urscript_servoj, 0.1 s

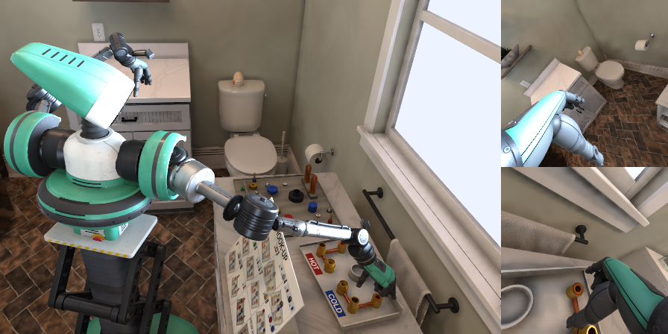R joints 98 119 -120 64 62 -44 67, 48 -861 879, 0 0 -100, -19 -98 0, 64, tips 15 -7 124, 16 100 126, 7 44 74, -10 40 66, -21 39 59. L joints 94 31 -55 104 62 -109 59, 489 82 1238, 0 0 -100, -100 0 0, 96, tips 15 12 123, 21 -106 124, 4 -106 125, -13 -107 122, -28 -104 102. Torso joints 307. Base. Camera -860 -618 1884, 81 16 -56, 22 -97 4
servoj([1.7087, 2.0746, -2.0958, 1.1212, 1.0863, -0.7682, 1.1775]) # right
rq_move(85) # right
set_thumb([0.015, -0.007, 0.124]) # right
set_index([0.016, 0.100, 0.126]) # right
set_middle([0.007, 0.044, 0.074]) # right
set_ring([-0.010, 0.040, 0.066]) # right
set_little([-0.021, 0.039, 0.059]) # right
servoj([1.6412, 0.5496, -0.9666, 1.8160, 1.0846, -1.8939, 1.0211]) # left
rq_move(0) # left
set_thumb([0.015, 0.012, 0.123]) # left
set_index([0.021, -0.106, 0.124]) # left
set_middle([0.004, -0.106, 0.125]) # left
set_ring([-0.013, -0.107, 0.122]) # left
set_little([-0.028, -0.104, 0.102]) # left
set_torso([0.307])
set_base([0.000, 0.000, 0.0000])

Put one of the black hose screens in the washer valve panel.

servoj([1.6687, 2.0846, -2.0248, 1.2738, 0.9947, -0.8700, 1.3090]) # right
rq_move(132) # right
set_thumb([0.015, 0.007, 0.124]) # right
set_index([0.015, 0.090, 0.125]) # right
set_ring([-0.010, 0.041, 0.065]) # right
set_little([-0.022, 0.040, 0.058]) # right
servoj([1.6419, 0.5494, -0.9663, 1.8149, 1.0848, -1.8939, 1.0203]) # left
set_base([0.000, 0.000, -0.0002])
